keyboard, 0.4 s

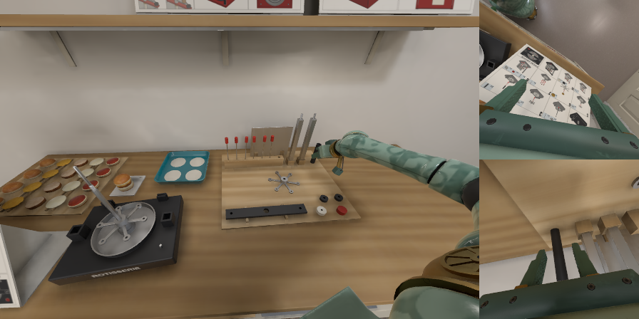R 368 448 583, -6 74 67, -100 0 -9, 45. L -708 184 51, 0 100 0, -92 0 -39, 110. Base. Head -23 39. Camera 1430, 0 63 78, 100 0 0

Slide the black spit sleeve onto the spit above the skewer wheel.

R> d6 w7
